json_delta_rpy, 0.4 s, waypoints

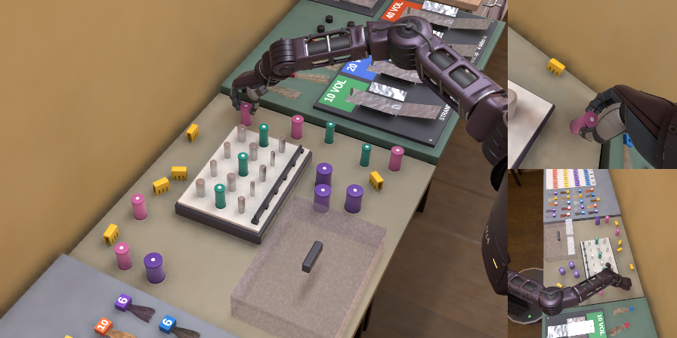R 570 -499 47, 0 0 -100, 84 -55 0, 24, tips 13 21 105, 20 57 105, 5 57 105, -8 34 55, -18 33 50. Base. Camera 492 725 1049, 4 -71 -70, -100 -4 -1

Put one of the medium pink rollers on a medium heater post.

{"arm": {"position": {"x": 0.5, "y": 0.5, "z": 4.2}, "rotation": {"roll": 0.0, "pitch": 0.1, "yaw": 0.0}, "grip": 0.09, "thumb": {"thumb_x": 0.9, "thumb_y": 13.3, "thumb_z": -3.8}, "index": {"index_x": -1.0, "index_y": -5.5, "index_z": -1.4}, "middle": {"middle_x": 0.0, "middle_y": -5.3, "middle_z": -2.3}, "ring": {"ring_x": 0.0, "ring_y": 0.0, "ring_z": -2.0}, "little": {"little_x": 0.0, "little_y": 0.0, "little_z": -2.0}}, "base": {"forward": 0.0, "left": -0.1, "turn_left": 0.0}}
